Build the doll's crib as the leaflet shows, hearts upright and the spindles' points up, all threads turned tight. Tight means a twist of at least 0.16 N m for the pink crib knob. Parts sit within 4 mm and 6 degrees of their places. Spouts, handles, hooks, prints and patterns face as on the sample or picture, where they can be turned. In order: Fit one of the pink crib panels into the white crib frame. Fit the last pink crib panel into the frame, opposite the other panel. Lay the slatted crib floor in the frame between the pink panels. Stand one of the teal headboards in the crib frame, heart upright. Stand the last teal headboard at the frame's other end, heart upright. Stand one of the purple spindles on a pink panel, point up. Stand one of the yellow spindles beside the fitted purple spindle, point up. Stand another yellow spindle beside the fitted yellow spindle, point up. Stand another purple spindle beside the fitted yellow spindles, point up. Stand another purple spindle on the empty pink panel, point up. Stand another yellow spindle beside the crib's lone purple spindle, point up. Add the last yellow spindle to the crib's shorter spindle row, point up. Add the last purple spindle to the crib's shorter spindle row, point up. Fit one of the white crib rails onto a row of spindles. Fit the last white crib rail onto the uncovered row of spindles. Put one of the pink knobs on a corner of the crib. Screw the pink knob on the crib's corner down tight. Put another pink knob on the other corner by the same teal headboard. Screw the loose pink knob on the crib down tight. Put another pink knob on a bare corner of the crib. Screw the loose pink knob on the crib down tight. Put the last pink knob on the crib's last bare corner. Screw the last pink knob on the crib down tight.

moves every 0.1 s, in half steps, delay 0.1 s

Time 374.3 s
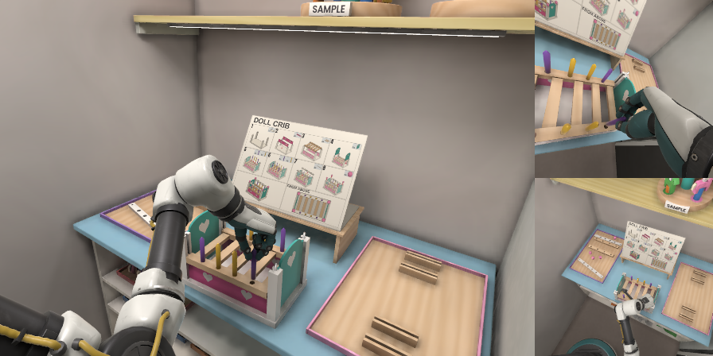C524 R495608398500600500589500545003t516538625i524556625m507556626r490541561l478540555e461588311

R496508501496500501500
R493514500493500500500
R494518502494500499500
R497518500
R499520498
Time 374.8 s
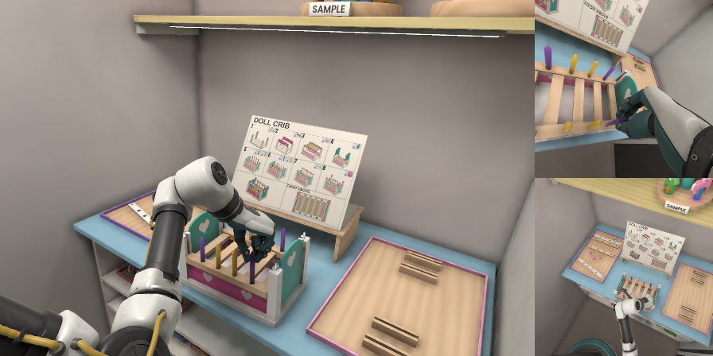C524 R495610398500600497589502545003t516538625i524556625m507556626r490541561l478540555e458591313

R497520500
R497516500
hold
hold
